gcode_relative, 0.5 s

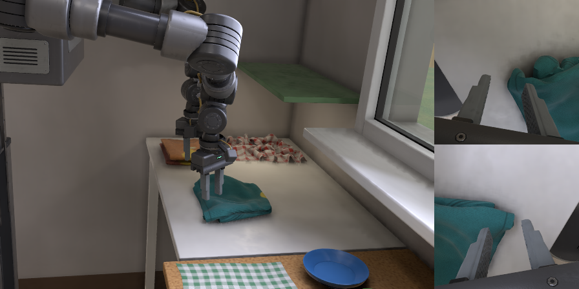R 492 -84 836, 7 1 -100, -78 -62 -6, 37. L 468 176 835, 7 -1 -100, 88 -47 6, 40. Base. Camera 316 -1285 1386, 14 94 -32, 99 -12 8

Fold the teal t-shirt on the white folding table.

T1 G91 G1 X-0.2 Y4.9 Z-10.9 A-0.8 B0.9 C13.9 S36.9
T2 G91 G1 X2.7 Y-6.7 Z-10.7 A0.4 B1.3 C-13.5 S39.6
